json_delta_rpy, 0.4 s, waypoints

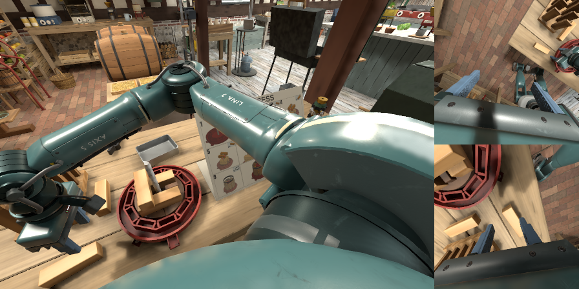R 411 57 120, 5 9 -100, -85 52 1, 54. L 333 363 467, 0 0 -100, 0 -100 0, 110. Base. Head -46 43. Camera 87 -59 528, 51 -53 -68, -72 -70 0

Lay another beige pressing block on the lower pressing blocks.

{"right": {"position": {"x": 3.5, "y": 19.9, "z": -57.3}, "rotation": {"roll": -5.0, "pitch": 2.8, "yaw": 18.4}}, "left": {"position": {"x": 0.1, "y": 0.0, "z": -0.1}}, "base": {"forward": -0.1, "left": -0.2, "turn_left": 0.0}}
